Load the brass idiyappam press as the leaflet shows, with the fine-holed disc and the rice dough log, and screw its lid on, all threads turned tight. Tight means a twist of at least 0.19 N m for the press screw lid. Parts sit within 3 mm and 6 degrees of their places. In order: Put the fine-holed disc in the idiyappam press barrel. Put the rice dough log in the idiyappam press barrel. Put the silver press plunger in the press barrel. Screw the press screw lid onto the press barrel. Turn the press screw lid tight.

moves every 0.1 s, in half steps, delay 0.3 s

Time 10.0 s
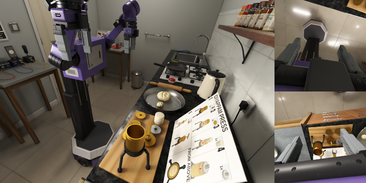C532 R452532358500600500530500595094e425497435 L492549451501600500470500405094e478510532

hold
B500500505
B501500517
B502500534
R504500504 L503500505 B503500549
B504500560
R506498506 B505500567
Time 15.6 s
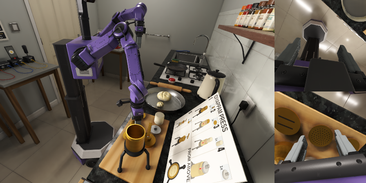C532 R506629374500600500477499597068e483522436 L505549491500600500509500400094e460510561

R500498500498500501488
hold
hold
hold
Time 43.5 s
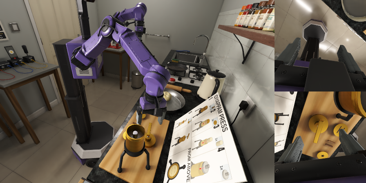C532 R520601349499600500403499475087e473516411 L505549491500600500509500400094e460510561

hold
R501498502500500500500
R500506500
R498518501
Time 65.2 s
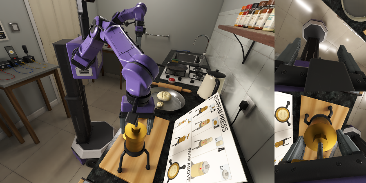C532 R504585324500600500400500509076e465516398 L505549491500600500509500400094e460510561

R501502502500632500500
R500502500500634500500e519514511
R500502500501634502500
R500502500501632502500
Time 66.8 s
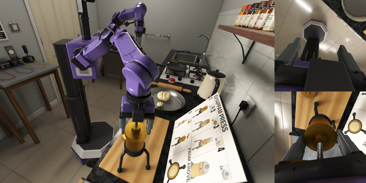C532 R504586325500600500600500493076e476523403 L505549492500600500509500400094e460510561

R500504500500634500500
R500504500500632500500
R500506500500622500500e508508503
R500506500500602500500
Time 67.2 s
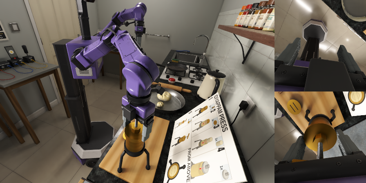C532 R504586325500600500566500425076e477524404 L505549491500600500509500400094e460510561

R500506500500580500500
R500506500500560500500
R500504500500540500500
R500504500500524500500
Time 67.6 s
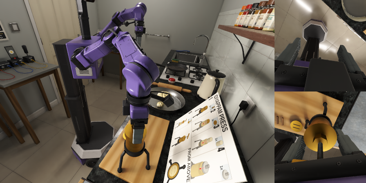C532 R504586325500600500505500400076e478526404 L505549491500600500509500400094e460510561

hold
hold
R499504498
hold
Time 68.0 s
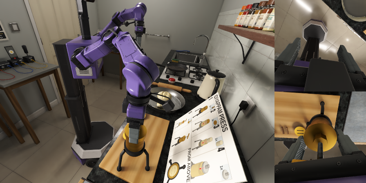C532 R504586325500600500483500401076e478526404 L505549492500600500509500400094e460510561

hold
R499504498500508500500
R499504498500512500500
R499504498500514500500
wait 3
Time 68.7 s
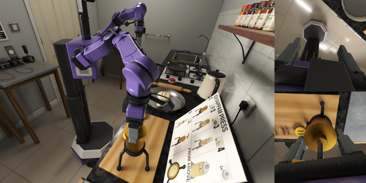C532 R504586325500600500480500402076e478526404 L505549492500600500509500400094e460510561

R499502498500504500500
R499498498500502500511
hold
hold
hold
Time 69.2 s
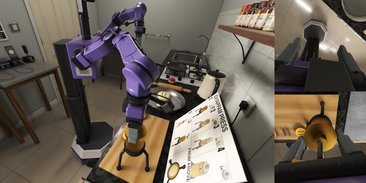C532 R504586325500600500478500402076e478525404 L505549492500600500509500400094e460510561

R498496501
R498482501e498498501
R500460500e493492499
R500424500e482478496
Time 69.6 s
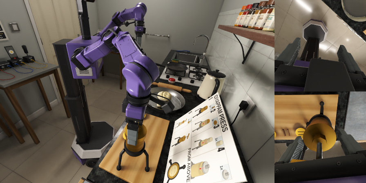C532 R504586324500600500478500403087e478525404 L505549491500600500509500400094e460510561

R501392502e469468487
R498370501e458462479
R498368501e453468470
R498390501
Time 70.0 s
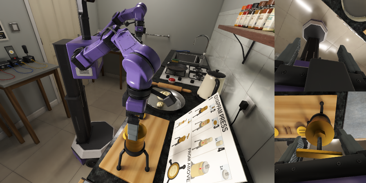C532 R504580324500600500477500403087e476524404 L505549491500600500509500400094e460510561

R498422501
R500456500
hold
hold
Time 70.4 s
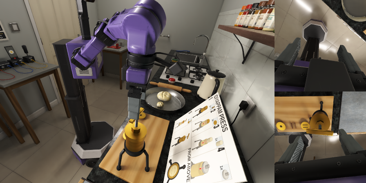C532 R504557325500600500477500403087e469518400 L505549492500600500509500400094e460510561

R500498500
hold
hold
hold
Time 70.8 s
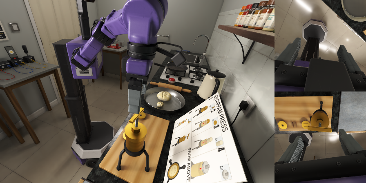C532 R504553325500600500477500403087e467517398 L505549491500600500509500400094e460510561

hold
hold
hold
hold
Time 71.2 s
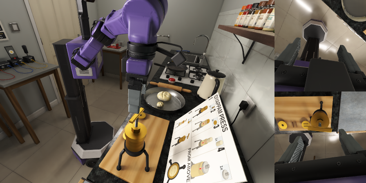C532 R504553325500600500477500403087e467517397 L505549491500600500509500400094e460510561

hold
hold
hold
hold
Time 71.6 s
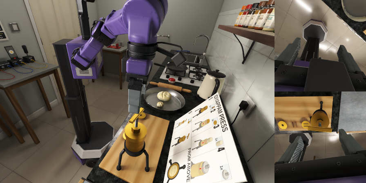C532 R504553325500600500477500403087e467517397 L505549491500600500509500400094e460510561

done
